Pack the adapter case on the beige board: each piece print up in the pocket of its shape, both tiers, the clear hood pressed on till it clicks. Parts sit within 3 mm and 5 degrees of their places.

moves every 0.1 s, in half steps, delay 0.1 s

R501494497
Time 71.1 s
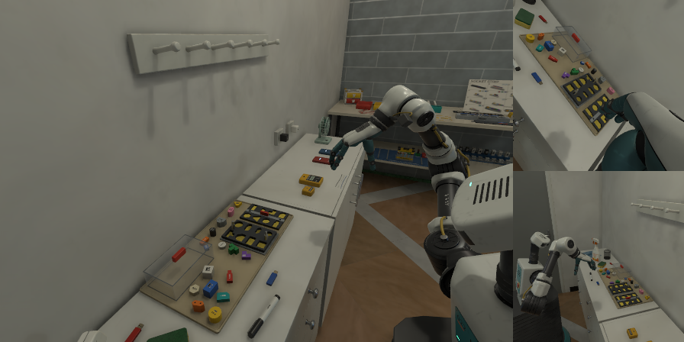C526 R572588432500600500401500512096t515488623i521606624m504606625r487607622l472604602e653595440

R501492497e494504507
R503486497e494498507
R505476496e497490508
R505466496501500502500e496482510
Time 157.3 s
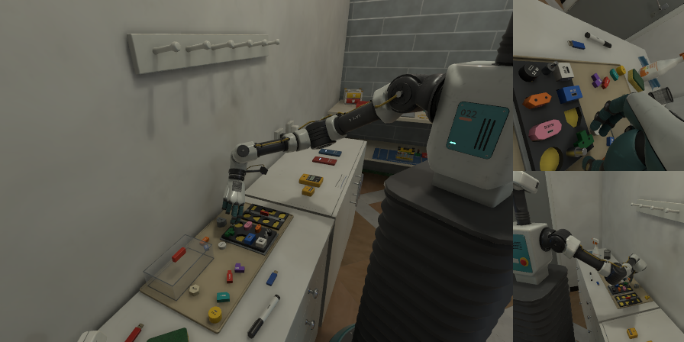C526 R472644449473596496506498400034t515522624i524571625m506572625r490541564l478539558e557578481

R447504541502564499500r500499501
R453518534504554498500
R465530525503542501500
R481524512503524501500
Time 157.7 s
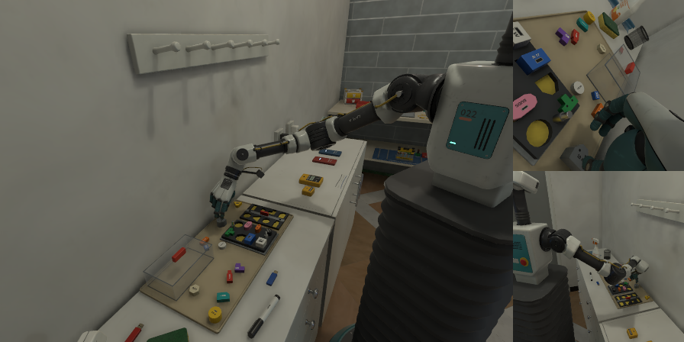C526 R461646458476597509464499407034t515522624i524571625m506572625r490540566l479539560e557580479

hold
hold
hold
hold
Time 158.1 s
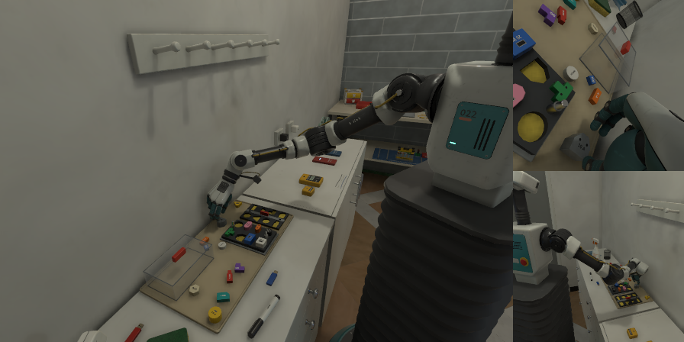C526 R458650460477597512454500411034t515522624i524571625m506572625r490540566l479539560e556582476

hold
R503498497
hold
R503496497
hold
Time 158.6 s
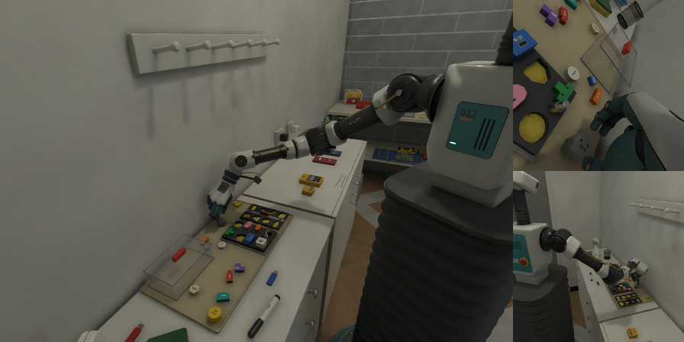C526 R459650460477596512454500411034t515522624i524571625m506572625r490540566l479539560e556582476

hold
R502502499t500496500i500504501m500504500
R502508499
R501510497
R501510497
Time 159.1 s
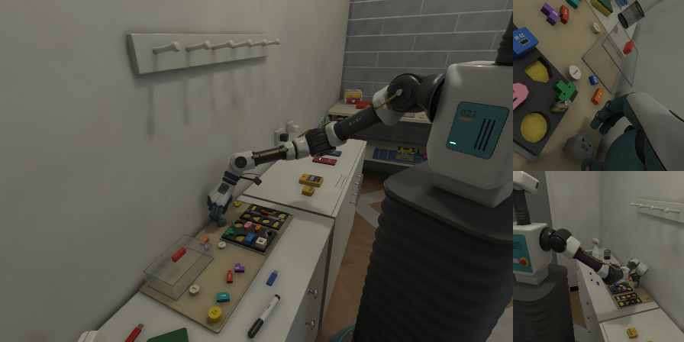C526 R459651460477596512454500411040t515519624i524574626m506575625r490540566l479539560e556583475

R503514497
R504518498
R502514499
R502508499
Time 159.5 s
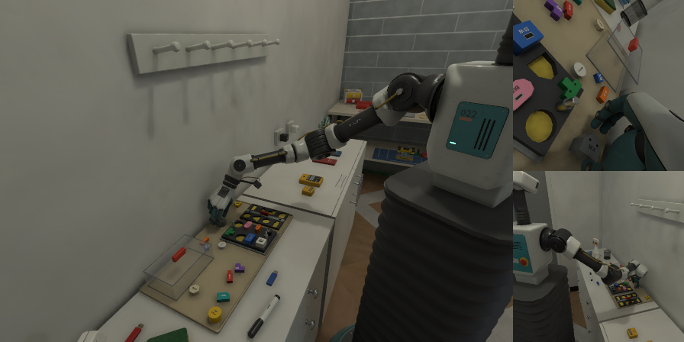C526 R459655460477597512454500411041t514519624i524575626m506576626r490540566l479539560e555585472

hold
hold
hold
Rt501506501i500493500m500495500
Rt501506501
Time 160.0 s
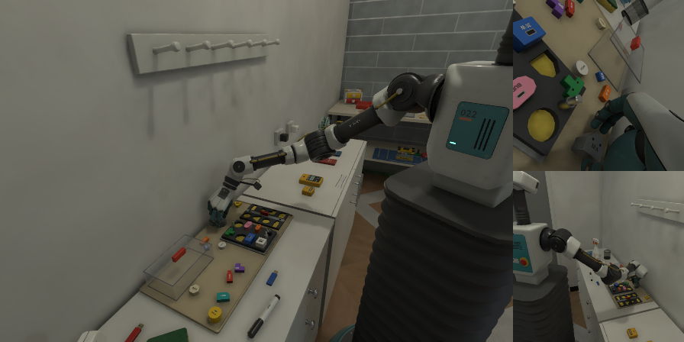C526 R459656460477596512454500411041t514519624i524574626m506575626r490540566l479539560e555585471

Rt500506500i500493500m500495500
Rt500506500i500493500m500494500
Rt500502499i500498499
Rm500494500
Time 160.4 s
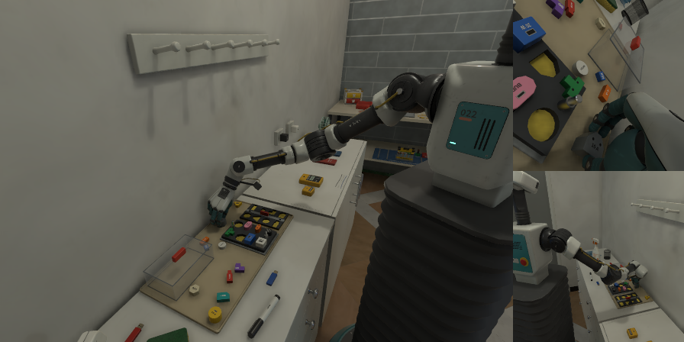C526 R458656460477596512454500411029t515524625i525567626m506568626r490540566l479539560e555585471

Rt501508498i499494499m500498499
Rt501515497i499491499m500497498r500500498l500500497
Rr500500497
Rm500496498
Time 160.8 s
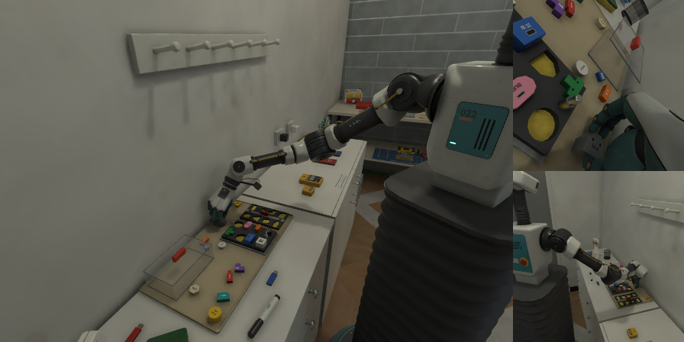C526 R459656460477596512454500411027t514524625i525566626m507568625r490540565l479539558e555585471

R504476498t502513497r500500497l501500498
R504442498500502500500r500500497l501501498
R505428491500510500500
R509442479500522500500r500500497l500500498
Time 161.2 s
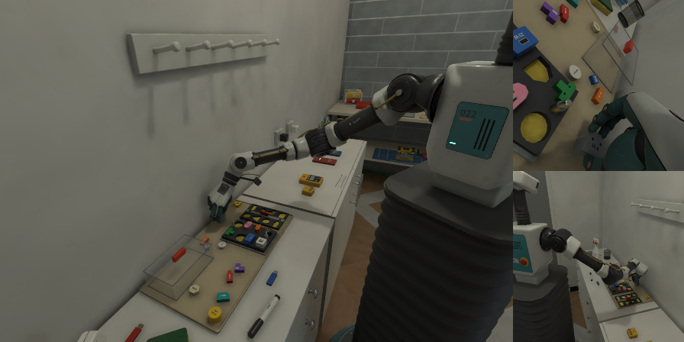C526 R459649460477596512453500412027t514525624i525566626m507568625r491540561l479540555e556583475

R513468469500532500500
R512486465500536500500r499501497l500500498
R511496463498538501500
R509500464498538501500
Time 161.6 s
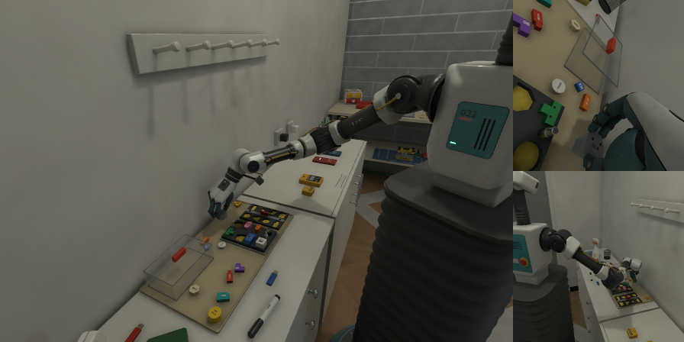C526 R461644454480596517434500425027t514525624i525566626m507568625r490540558l479540553e562583480

R512502465500538500500t503513497i498491497m499495498r500501499l500501498
R511502468500538500500
R511500468501538502500
R511498468501538502500r500501499
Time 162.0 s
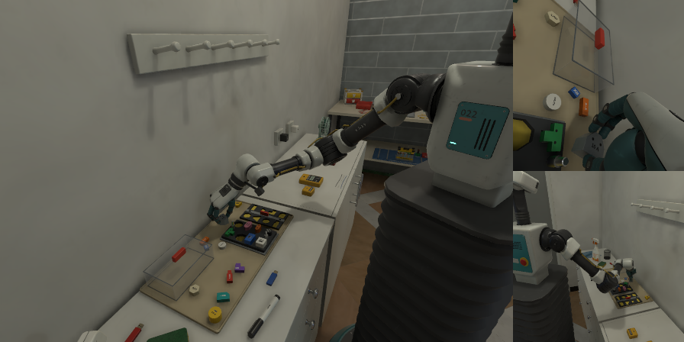C526 R463645448485597521416499445027t515525625i524566626m506567625r490541557l478541551e566591474

R510498466501538502500t502514497l500501500
R510500466500538500500r500502499
R511502468502538499500t502515497
R511500468502538499500i498490498m500495499
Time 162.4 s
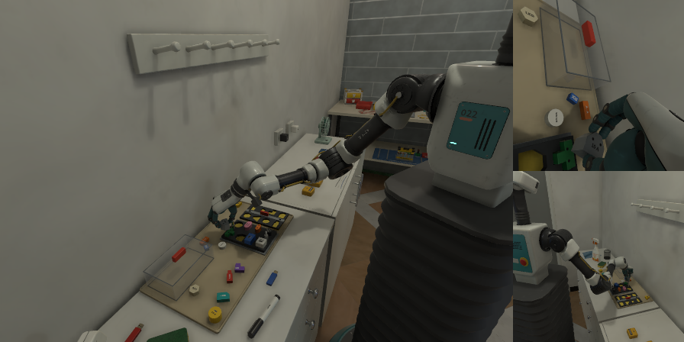C526 R465645441491597524405499470027t515525625i524566626m506567625r490543556l478542551e568599464

R511500468501538502500t502516496
R511500468501538502500i498489497m500494498
R511500468500538500500t502516496
R511500468500536500500
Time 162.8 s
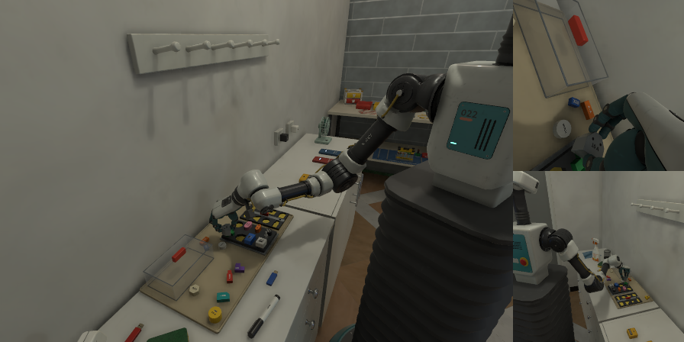C526 R467646435498597526400499498027t515525625i524566626m506567625r490543556l478542551e569605450

R511500468500536500500
R511500468502538499500
R509500468502538499500
R509500468501536502500
